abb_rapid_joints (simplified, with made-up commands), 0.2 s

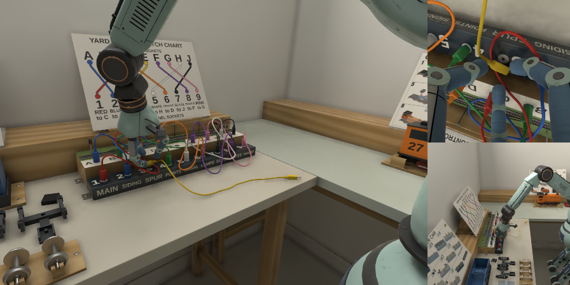R joints -21 38 94 -38 38 -20, 546 129 74, 25 -26 -93, 36 92 -16, 30, tips 0 -23 146, 20 11 147, -20 12 146. Torso joints 271. Base. Camera -39 349 326, 76 -56 -33, -58 -81 4
MoveAbsJ [-20.9,38.3,94.1,-37.9,37.7,-19.5], v10, fine, tool0;
g_MoveTo 30.0;
Set_thumb [0.0,-22.6,146.5];
Set_index [20.2,11.5,146.6];
Set_middle [-20.0,11.7,146.3];
Set_torso [271.1];
Set_base [0.0,0.0,0.0];

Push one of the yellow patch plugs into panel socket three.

MoveAbsJ [-17.3,38.7,89.6,-21.3,40.6,-35.6], v400, fine, tool0;
g_MoveTo 30.2;
Set_thumb [0.0,-22.7,146.5];
Set_index [20.1,11.5,146.3];
Set_middle [-20.0,11.8,146.3];
Set_base [0.1,0.0,0.0];
